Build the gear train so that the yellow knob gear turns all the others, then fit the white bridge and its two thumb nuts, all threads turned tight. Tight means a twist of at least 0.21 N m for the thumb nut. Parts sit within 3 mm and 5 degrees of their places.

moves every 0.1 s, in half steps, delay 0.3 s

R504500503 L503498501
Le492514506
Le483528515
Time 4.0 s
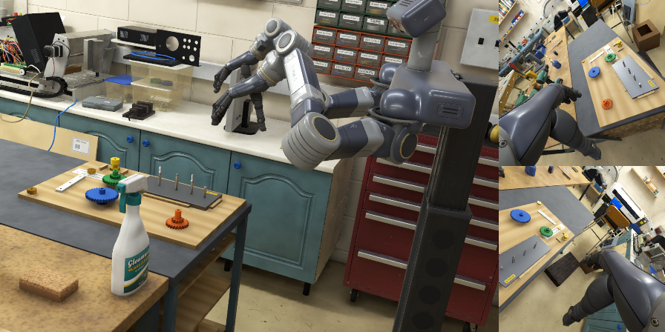C520 R505602697500600500402500521096t515488623i521606624m504606625r487607622l472604602e559592638 L510599598500600500598500479096t515512623i521394624m504394625r487393622l472396602e546584523

Le476536525
hold
L504500503
hold
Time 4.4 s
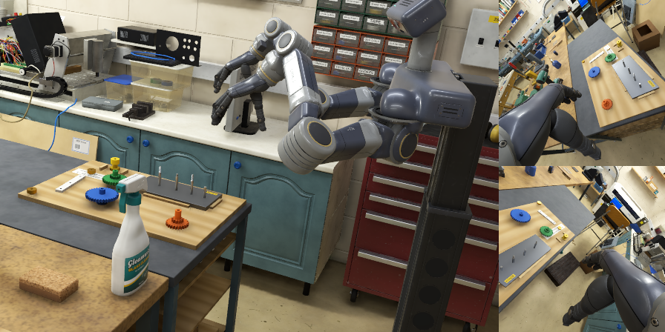C520 R505602697500600500402500521096t515488623i521606624m504606625r487607622l472604602e559592638 L510599598500600500598500479096t515512623i521394624m504394625r487393622l472396602e543589526

hold
R503498501
hold
B500499501
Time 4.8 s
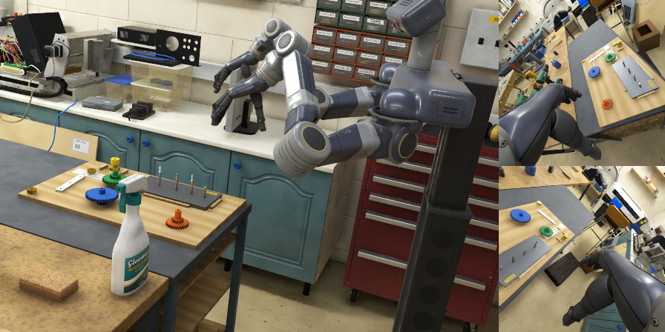C520 R505602697500600500402500521096t515488623i521606624m504606625r487607622l472604602e559592638 L510599598500600500598500479096t515512623i521394624m504394625r487393622l472396602e543589526

B500495506
B501489513
B501483519
B502478525
B503473532
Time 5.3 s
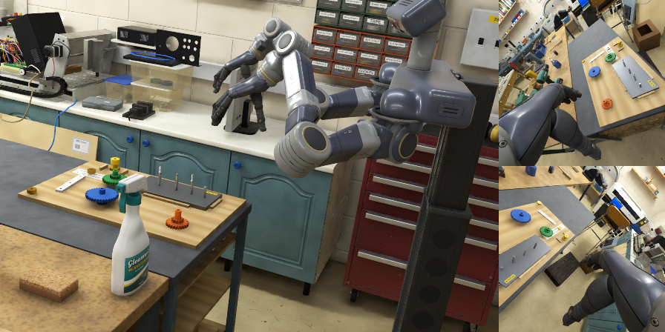C520 R504602696500600500402500520096t515488623i521606624m504606625r487607622l472604602e559592639 L511599597500600500598500480096t515512623i521394624m504394625r487393622l472396602e545589527

B503467538
B503462543
B504458548
B505454554
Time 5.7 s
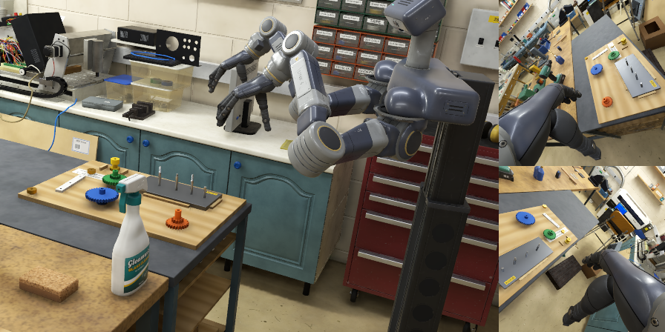C520 R499602696500600500401500512096t515488623i521606624m504606625r487607622l472604602e558592644 L514599598500600500599500488096t515512623i521394624m504394625r487393622l472396602e555589531

B506450559
B507446563
B507442566
B507439570
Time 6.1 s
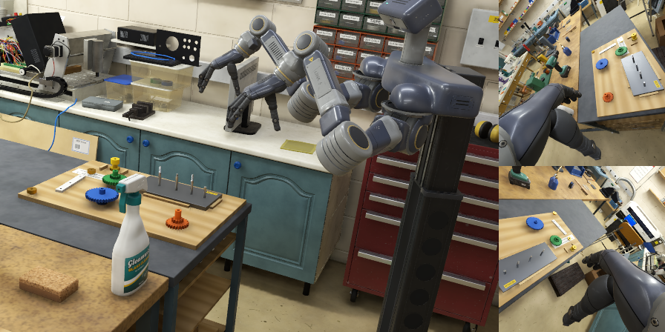C520 R491602694500600500400500496096t515488623i521606624m504606625r487607622l472604602e557592652 L521599599500600500600500504096t515512623i521394624m504394625r487393622l472396602e573589540

B508437574
B509434577
B509432579
B509431580
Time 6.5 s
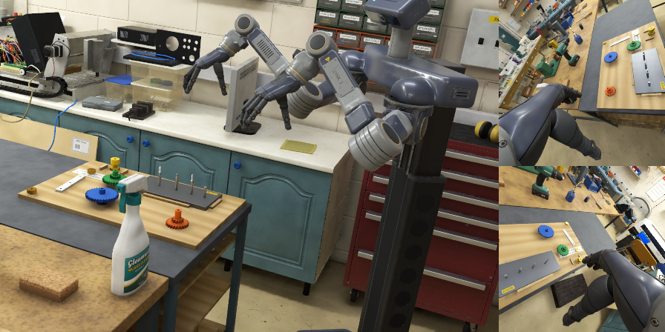C520 R479602689500600500403500475096t515488623i521606624m504606625r487607622l472604602e554592662 L529599603500600500597500525096t515512623i521394624m504394625r487393622l472396602e593589556

B510430581
B510430582
B510430583
B509430582
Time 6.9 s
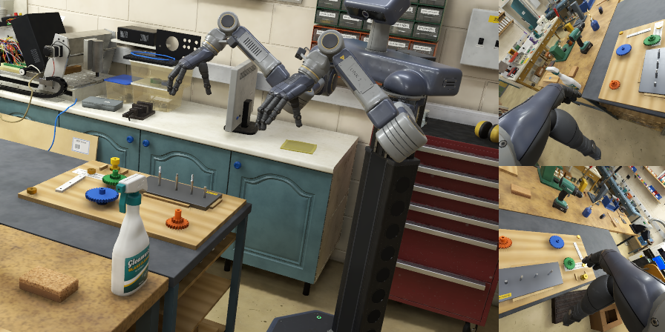C520 R468602680500600500412500452096t515488623i521606624m504606625r487607622l472604602e547592673 L538599609500600500588500548096t515512623i521394624m504394625r487393622l472396602e611589580

B509430581
B509431580
B509433578
B509435575
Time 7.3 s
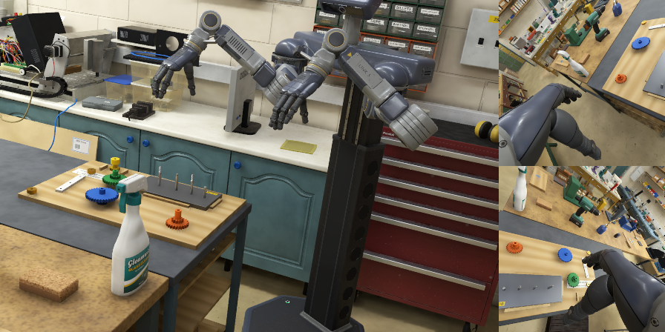C520 R459602668500600500427500431096t515488623i521606624m504606625r487607622l472604602e537592681 L545599617500600500573500569096t515512623i521394624m504394625r487393622l472396602e623589608

B508438572
B507441570
B507444566
B506447561
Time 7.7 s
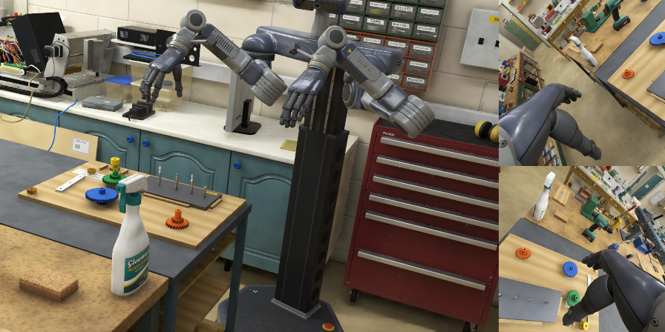C520 R454602656500600500446500416096t515488623i521606624m504606625r487607622l472604602e527592687 L548599627500600500554500584096t515512623i521394624m504394625r487393622l472396602e627589636

B505451557
B505455552
B505460546
B503465541
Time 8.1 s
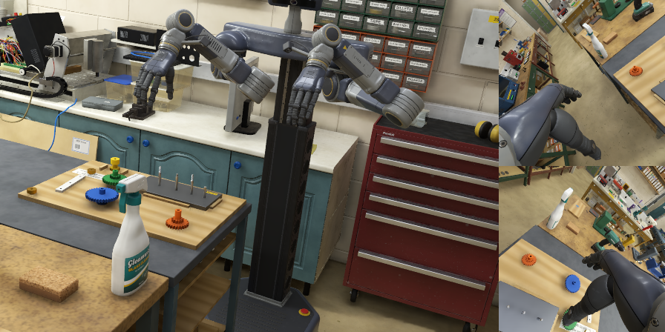C520 R452602645500600500464500407096t515488623i521606624m504606625r487607622l472604602e518592689 L551599635500600500536500593096t515512623i521394624m504394625r487393622l472396602e626589659

B502470536
B502474529
B502480523
B501486517
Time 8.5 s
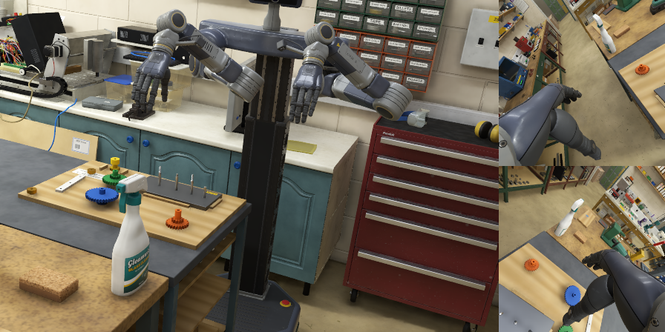C520 R451602636500600500477500403096t515488623i521606624m504606625r487607622l472604602e511592690 L551599641500600500523500597096t515512623i521394624m504394625r487393622l472396602e623589674

B501491510
hold
hold
hold
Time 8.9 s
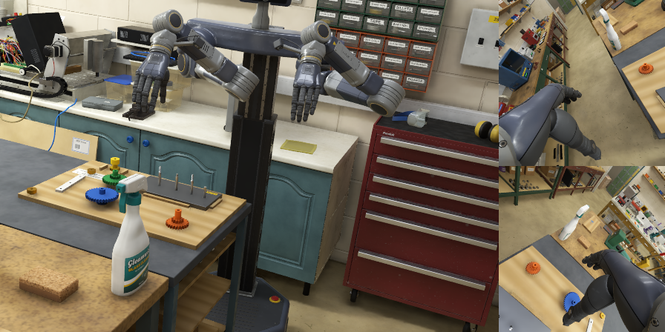C520 R452602633500600500484500401096t515488623i521606624m504606625r487607622l472604602e508592690 L550599644500600500516500599096t515512623i521394624m504394625r487393622l472396602e621589680

hold
hold
hold
hold
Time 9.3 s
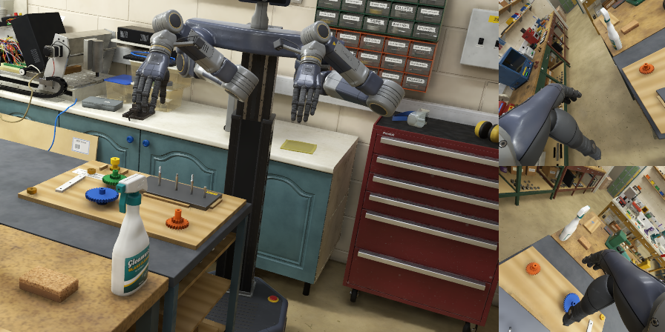C520 R452602633500600500484500401096t515488623i521606624m504606625r487607622l472604602e508592690 L551599643500600500516500599096t515512623i521394624m504394625r487393622l472396602e621589680

R499490503e499490498 L499488503e500490500
R499474503e499476498 L499474503e499476498
R499466503e497470499 L499468503e500470500
R497474504e499476498 L497474504e500474500
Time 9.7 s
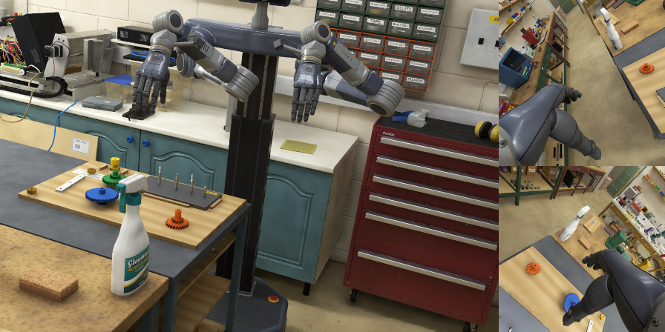C520 R452602633500600500484500401096t515488623i521606624m504606625r487607622l472604602e508592690 L551599644500600500516500599096t515512623i521394624m504394625r487393622l472396602e621588680

Le499492498
L497496504
hold
hold
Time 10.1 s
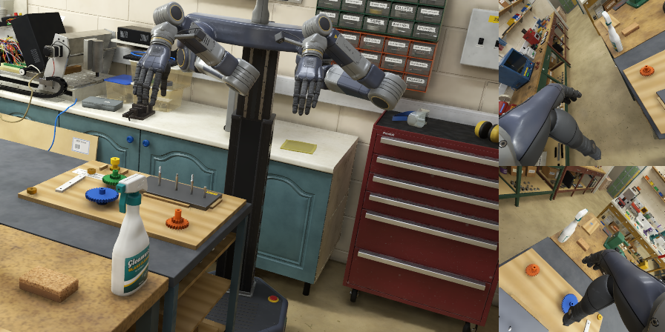C520 R452596633500600500484500401096t515488623i521606624m504606625r487607622l472604602e508586690 L551593644500600500516500599096t515512623i521394624m504394625r487393622l472396602e621583680

hold
hold
Ri499500500m500493500r500499500
Ri497500500m500467494r500480501l501492504
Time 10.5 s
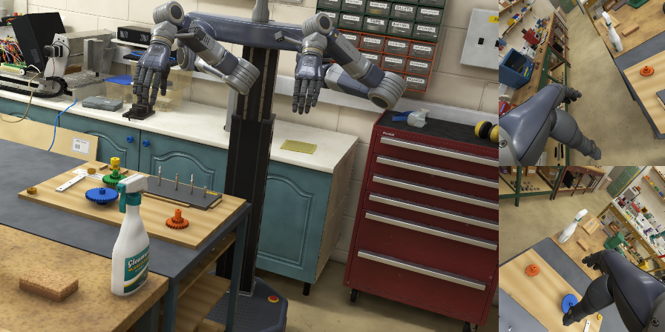C520 R452596632500600500484500401096t515488623i521606624m504606625r487607622l472604602e508587690 L551593644500600500516500599096t515512623i521394624m504394625r487393622l472396602e621584680

Ri495500500m501445473r501448487l503463506
Rm502451457r502439457l507440486
Ri497500500m501475462r502461448l506449460
Rm501493480r502488463l507477456
Rm501498493r501499489l501496475
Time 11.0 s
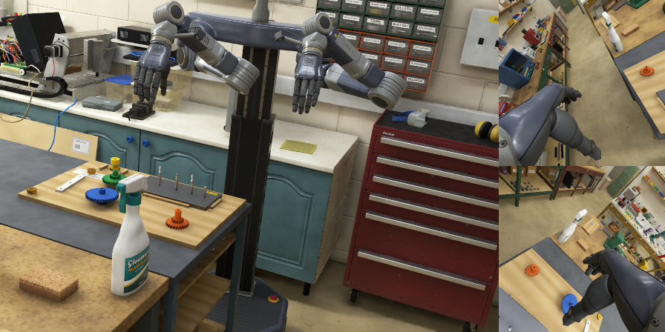C520 R452596632500600500484500401079t515488623i517605624m505558608r488565615l473577609e508586690 L551593644500600500516500599096t515512623i521394624m504394625r487393622l472396602e621584680

Rm501499495r500500498
R499500503t500504501i500492501m500500496r500500497l500500495 L499498503
R502510499t500512501i500484500 L510498502e510494511
R507526492500498500500t500513501i500485496 L522498500e525494524
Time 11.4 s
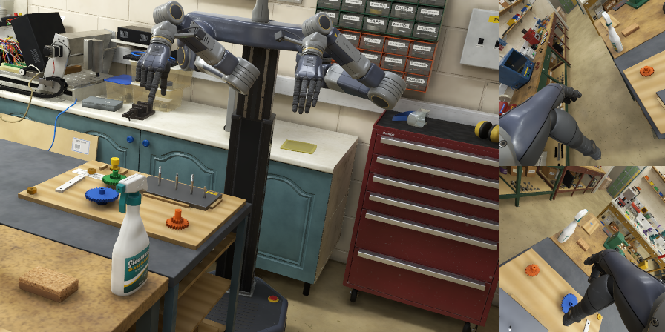C520 R452596633500600500484500401072t515488623i515605624m506543577r490540570l479538563e508586690 L551593644500600500516500599096t515512623i521394624m504394625r487393622l472396602e621584680

R516548483500494500500t500511498i500486487 L544500499e541492545
R524566475500492500500t500510493i501488484 L562500499e552490562
R530580470500492500500t500512485i501490489 L568498499e546502560
R531586468497492499500t500510485i501490495 L565498498e534516548
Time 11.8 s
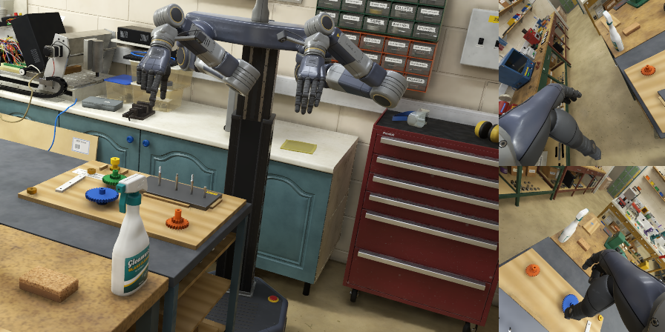C520 R453600631500600500485500401050t515500624i515587622m506544574r490540566l479539560e510590691 L554593643500600500516500599096t515512623i521394624m504394625r487393622l472396602e626582686

R530588466497490499500t501511490i500498499 L548500499e523518534
R530588466500490500500i500499500 L529500500
R528588467500492500500t500504499i501495498m500500499r500501499l500501499 L512498501
R528588467497492499500i501496500m501500500r500501500l500501500
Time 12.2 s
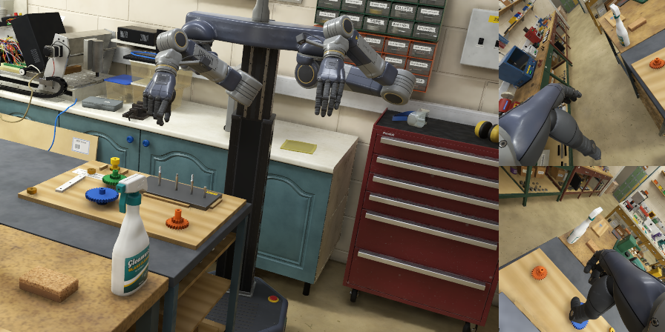C520 R460619623500600500492500400028t516515609i517572608m506544574r490540566l479539560e512601694 L570593642500600500516500599096t515512623i521394624m504394625r487393622l472396602e634584697

R530586466497490499500t500503499i500498500m500500501e496536511 L497498504
R531586468500490500500m500500501l500500501e493532508
R529584468500490500500i500499500e489530505
R525582473497492499500t501506498i501492497m500500497r500500498l500500498
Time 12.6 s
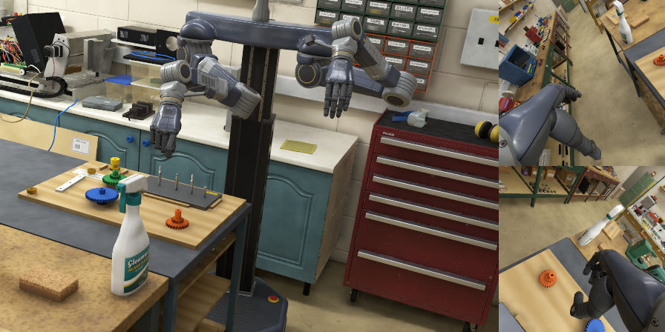C520 R467639615500600500499500400021t516521607i517569607m507544574r490541566l479539559e511610697 L572593642500600500516500599096t515512623i521394624m504394625r487393622l472396602e635585698

R516572482t501501500i500500501m500500499r500499500l500499500
R507560492498498501500i499503501
R502544499t500498501i499504501l500500501
R500530500m500500501
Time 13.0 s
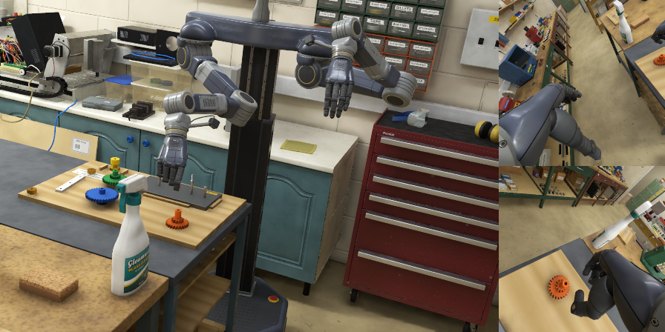C520 R473658608500600500506500400014t517526605i518565606m506544573r490541565l479539559e509617699 L572594642500600500516500599096t515512623i521394624m504394625r487393622l472396602e635585698

R499516503
hold
hold
hold
